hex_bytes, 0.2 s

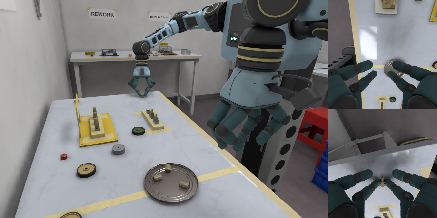R -98 330 958, 4 97 -24, 99 0 15, 34, tips 19 -25 110, 19 25 110, -19 13 132, -19 -13 132. L 137 187 290, 0 100 0, -92 0 -40, 34, tips 19 25 110, 19 -25 109, -19 -20 131, -19 20 131. Base. Camera 343, 1 40 92, 100 -4 0

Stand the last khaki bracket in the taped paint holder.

7E67EB7BE800800800B32800800800800800800800800800800800800800800800800800800B25800800800800800800800800800800800800800800800
